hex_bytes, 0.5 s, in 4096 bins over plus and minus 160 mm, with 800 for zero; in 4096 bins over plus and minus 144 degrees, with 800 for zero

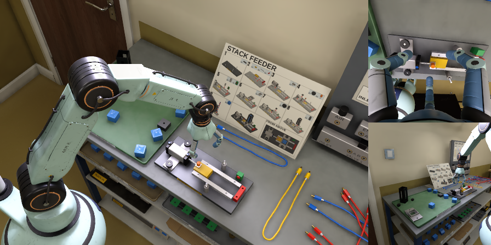R 56 1087 722, 4 100 4, 49 1 -87, 78, tips 0 -47 146, 40 23 147, -41 24 146. Base. Camera 2104, 0 80 60, 100 1 0

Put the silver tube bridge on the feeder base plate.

55B2847F38077F95AA735800800800800800800800800800800800800
